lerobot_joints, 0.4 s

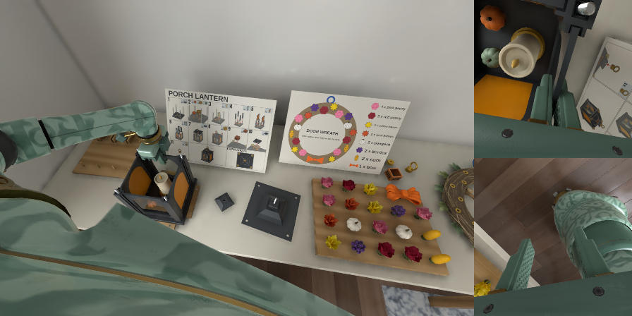R joints 53 78 -123 139 40 -69 22, 123 -313 160, 1 -1 -100, -99 12 -1, 48. L joints 23 65 -47 95 87 -84 -27, 360 429 158, 0 0 -100, 97 26 0, 4. Torso joints 488. Base. Head 24 55. Camera 92 29 754, 52 23 -82, 40 -92 0
{"right_j1.pos": 53.1, "right_j2.pos": 78.0, "right_j3.pos": -123.4, "right_j4.pos": 138.9, "right_j5.pos": 40.0, "right_j6.pos": -69.3, "right_j7.pos": 21.8, "right_grip.pos": 44, "left_j1.pos": 23.0, "left_j2.pos": 64.9, "left_j3.pos": -46.7, "left_j4.pos": 95.1, "left_j5.pos": 87.1, "left_j6.pos": -83.6, "left_j7.pos": -26.5, "left_grip.pos": 4, "t1.pos": 487.7, "forward.pos": 0.0, "left.pos": 0.0, "turn_left.pos": 0.0, "pan.pos": 23.6, "tilt.pos": 55.3}

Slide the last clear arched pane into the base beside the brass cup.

{"right_j1.pos": 53.1, "right_j2.pos": 78.0, "right_j3.pos": -123.4, "right_j4.pos": 138.9, "right_j5.pos": 39.9, "right_j6.pos": -69.3, "right_j7.pos": 21.8, "right_grip.pos": 44, "left_j1.pos": 22.7, "left_j2.pos": 64.4, "left_j3.pos": -46.8, "left_j4.pos": 94.6, "left_j5.pos": 86.5, "left_j6.pos": -83.1, "left_j7.pos": -26.5, "left_grip.pos": 0, "t1.pos": 487.7, "forward.pos": 0.0, "left.pos": -0.2, "turn_left.pos": 0.0, "pan.pos": 23.7, "tilt.pos": 55.1}
